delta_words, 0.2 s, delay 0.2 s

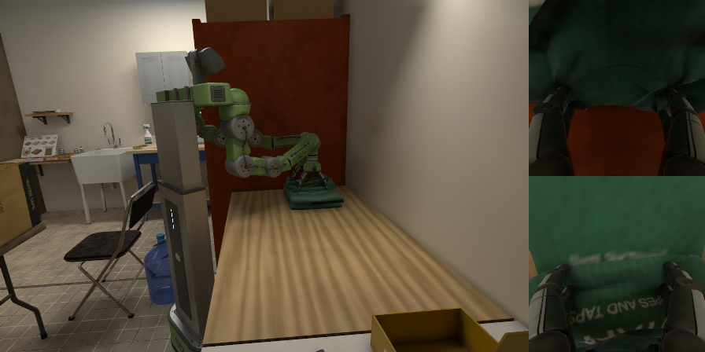R 248 454 1476, 0 100 0, -100 0 -2, 126, tips 19 -74 147, 18 74 147, -18 74 146, -18 -74 147. L 237 446 1659, 0 97 25, -100 1 -4, 126, tips 18 74 147, 18 -74 147, -18 -74 146, -18 74 146. Base. Camera 533, -1 25 97, 100 5 0

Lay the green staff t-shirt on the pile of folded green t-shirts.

R left 1 down 3 away 4 tipaway 0t501501501i500500500m500498501r500503501 L left 2 down 5 near 1 tipaway 0 close 9t501497501i500505501m500500500r500499500 B500500500
